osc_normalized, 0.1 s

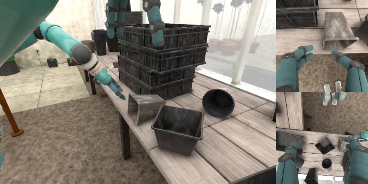R 464 -192 1122, 0 0 -100, 0 100 0, 126, tips 0 -75 146, 12 74 147, -12 74 147. L 581 112 835, 56 -13 -82, -23 -97 0, 49, tips 0 35 146, 12 -31 147, -12 -31 147. Camera 290 -465 1153, 50 75 -44, 82 -57 -2

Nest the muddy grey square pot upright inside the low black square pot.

[0.000, 0.000, 0.000, 0.000, 0.000, 0.000, -1.00, 0.000, 0.000, 0.000, 0.000, 0.000, 0.000, 0.000, 0.000, 0.000, 0.002, -0.001, -0.006, 0.000, 0.000, 0.000, 0.29, 0.000, -0.037, -0.005, 0.000, 0.031, -0.008, 0.000, 0.031, -0.008]
